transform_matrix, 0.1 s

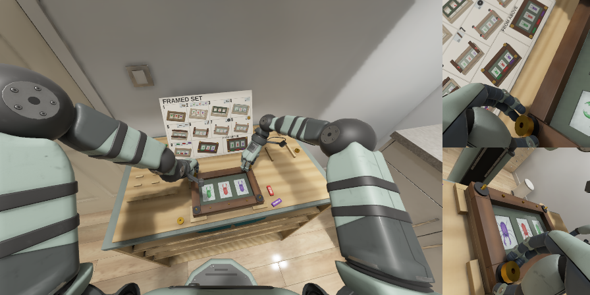R 518 -125 913, -1 0 -100, -70 72 1, 31, tips 13 18 105, 20 61 105, 5 61 105, -8 34 55. L 470 115 916, 0 0 -100, -99 17 0, 30, tips 12 -18 104, 20 -61 105, 5 -61 105, -9 -34 56. Base. Head 0 47. Camera 135 -1 1449, 68 0 -74, 0 -100 0
right matrix: -0.715 -0.699 -0.009 0.518 -0.699 0.715 0.004 -0.125 0.004 0.010 -1.000 0.913; gripper: 0.031; thumb: 0.013 0.018 0.105; index: 0.020 0.061 0.105; middle: 0.005 0.061 0.105; ring: -0.008 0.034 0.055
left matrix: -0.171 -0.985 0.003 0.470 -0.985 0.171 0.004 0.115 -0.004 -0.002 -1.000 0.916; gripper: 0.030; thumb: 0.012 -0.018 0.104; index: 0.020 -0.061 0.105; middle: 0.005 -0.061 0.105; ring: -0.009 -0.034 0.056
base: 0.000 0.000 0.000
head: 0.000 0.822

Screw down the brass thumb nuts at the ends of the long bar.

right matrix: -0.720 -0.694 -0.011 0.518 -0.694 0.720 0.002 -0.124 0.007 0.009 -1.000 0.914; thumb: 0.012 0.018 0.105; index: 0.020 0.062 0.105; middle: 0.005 0.062 0.105
left matrix: -0.172 -0.985 0.002 0.470 -0.985 0.172 0.004 0.115 -0.004 -0.001 -1.000 0.916; thumb: 0.012 -0.017 0.104; index: 0.020 -0.060 0.105; middle: 0.005 -0.061 0.104; ring: -0.009 -0.034 0.055
